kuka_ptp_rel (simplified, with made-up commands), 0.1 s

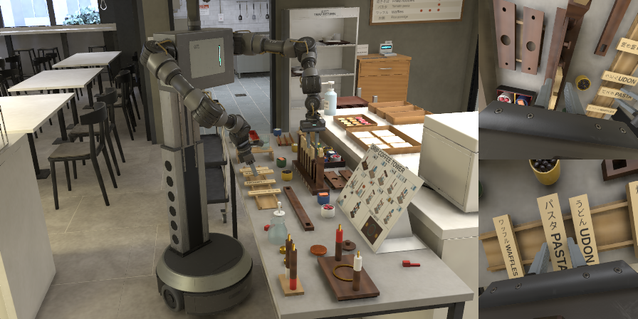R joints 56 0 -116 88 -40 -43 -68, 362 64 51, 22 28 -94, 79 -61 0, 35. L joints 89 21 -126 78 -54 6 -69, 574 239 189, 0 0 -100, -62 -78 -1, 26. Torso joints 928. Base. Camera 1722 -1397 855, -66 66 -35, 71 70 -3

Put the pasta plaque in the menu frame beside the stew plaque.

R: PTP_REL {A1 0.51, A2 0.81, A3 -1.92, A4 0.70, A5 7.73, A6 -0.25, A7 -4.23}
R: GRIP(0.3)
L: PTP_REL {A1 1.80, A2 0.52, A3 1.15, A4 2.70, A5 -1.65, A6 0.19, A7 2.23}
L: GRIP(30.9)
